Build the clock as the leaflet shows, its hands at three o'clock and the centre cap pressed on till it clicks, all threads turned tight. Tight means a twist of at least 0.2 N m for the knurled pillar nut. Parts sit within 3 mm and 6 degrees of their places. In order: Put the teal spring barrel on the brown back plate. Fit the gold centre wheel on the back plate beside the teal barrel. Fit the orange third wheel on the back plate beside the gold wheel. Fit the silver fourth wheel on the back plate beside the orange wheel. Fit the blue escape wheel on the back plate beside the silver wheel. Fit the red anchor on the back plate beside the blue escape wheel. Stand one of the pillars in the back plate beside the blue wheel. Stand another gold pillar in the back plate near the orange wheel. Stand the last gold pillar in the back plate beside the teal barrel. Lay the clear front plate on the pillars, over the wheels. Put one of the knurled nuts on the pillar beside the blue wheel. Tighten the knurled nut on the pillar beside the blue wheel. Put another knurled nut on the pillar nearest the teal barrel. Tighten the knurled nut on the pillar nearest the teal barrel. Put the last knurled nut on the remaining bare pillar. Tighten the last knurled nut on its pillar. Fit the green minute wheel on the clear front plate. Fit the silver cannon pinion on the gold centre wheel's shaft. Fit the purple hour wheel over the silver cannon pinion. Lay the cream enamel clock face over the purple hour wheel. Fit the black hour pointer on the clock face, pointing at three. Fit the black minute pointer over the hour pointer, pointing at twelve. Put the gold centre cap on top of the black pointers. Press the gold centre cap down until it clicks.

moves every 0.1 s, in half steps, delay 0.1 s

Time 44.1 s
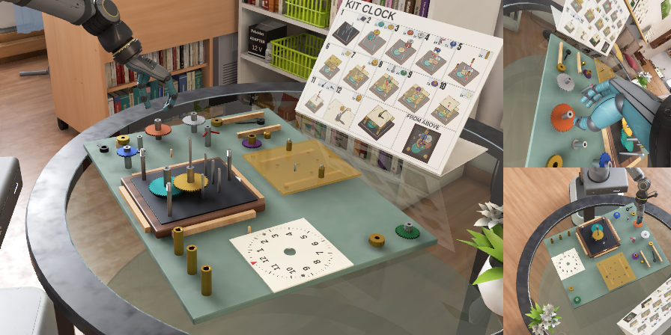C529 R449633563500600499599500485027t512519604i520559605m506560606e372557511

hold
hold
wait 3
R502514498
R502528498
R501540496500498502500
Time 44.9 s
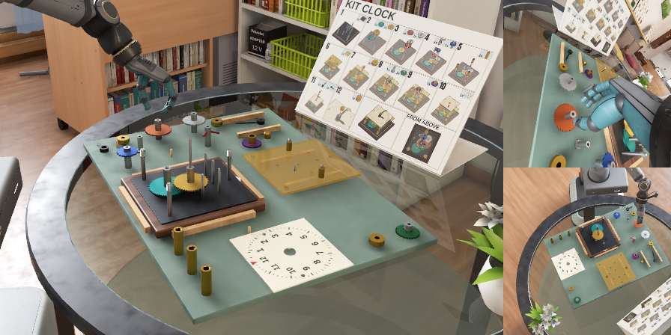C529 R449635563500600500599500486027t512519604i520559605m506560606e373557512

R502540498e518506501
R502534498e518506501
R500530498
hold
R500510500
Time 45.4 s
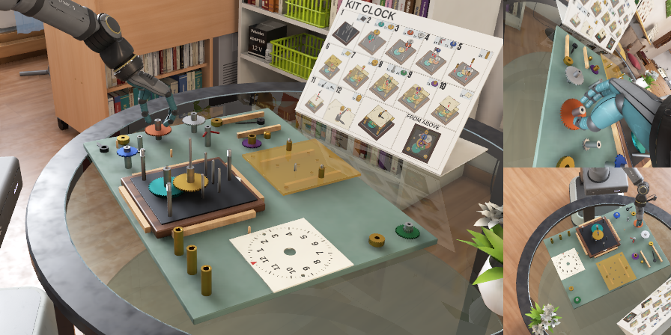C529 R449642563500600500599500486027t512519604i520559605m506560606e376558512

hold
hold
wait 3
Rt500505500i500495500m500494500
hold
Rt500505500i500495500m500494500
